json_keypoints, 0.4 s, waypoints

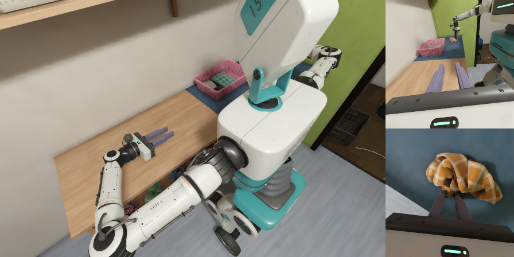R 329 -726 15, 3 -4 -100, 47 -88 5, 29. L 377 208 178, 7 -97 -24, -100 -7 0, 33. Base. Camera -118 419 773, 54 -38 -75, -66 -75 -9
{"right": {"points": [325.7, -721.3, 135.2, 317.8, -703.9, 14.2, 341.1, -747.3, 16.5]}, "left": {"points": [368.5, 324.0, 207.0, 350.7, 206.0, 177.9, 403.3, 209.9, 177.8]}, "base": [0.0, 0.0, 0.000]}

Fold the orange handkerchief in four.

{"right": {"points": [325.8, -721.2, 133.0, 318.9, -705.7, 12.1, 340.3, -745.5, 14.2]}, "left": {"points": [368.8, 324.1, 207.0, 350.9, 206.1, 177.9, 403.5, 209.9, 177.8]}}
